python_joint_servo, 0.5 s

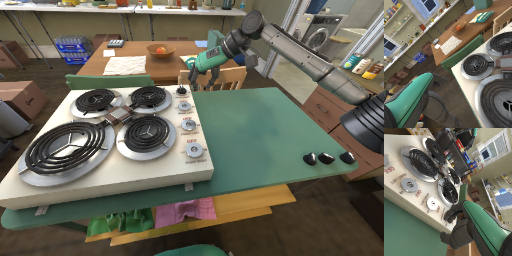R joints 94 43 -66 81 100 -69 -55, 638 -141 932, 28 0 -96, 11 99 3, 28, tips 15 26 124, 24 68 125, 7 69 126, -10 39 66, -21 39 59. L joints 89 82 -47 109 81 -84 25, 517 380 1024, 0 0 -100, -100 0 0, 96, tips 15 12 123, 21 -106 124, 4 -106 125, -13 -107 122, -28 -104 102. Torso joints 155. Base. Head -10 33. Camera 193 -16 1193, 67 -14 -73, -17 -98 4
right.servo_j([1.647, 0.756, -1.150, 1.409, 1.753, -1.213, -0.962])
right.gripper.move(0.028)
right.move_thumb(0.015, 0.026, 0.124)
right.move_index(0.024, 0.068, 0.125)
right.move_middle(0.007, 0.069, 0.126)
right.move_ring(-0.010, 0.039, 0.066)
right.move_little(-0.021, 0.039, 0.059)
left.servo_j([1.556, 1.433, -0.822, 1.909, 1.420, -1.467, 0.440])
left.gripper.move(0.096)
left.move_thumb(0.015, 0.012, 0.123)
left.move_index(0.021, -0.106, 0.124)
left.move_middle(0.004, -0.106, 0.125)
left.move_ring(-0.013, -0.107, 0.122)
left.move_little(-0.028, -0.104, 0.102)
torso.move(0.155)
base.move(0.000, 0.000, 0.000)
head.move(-0.174, 0.576)

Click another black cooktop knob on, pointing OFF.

right.servo_j([1.555, 1.181, -1.130, 1.766, 1.854, -1.172, -0.844])
right.move_middle(0.007, 0.069, 0.125)
right.move_ring(-0.010, 0.040, 0.066)
left.servo_j([1.557, 1.433, -0.822, 1.910, 1.419, -1.468, 0.440])
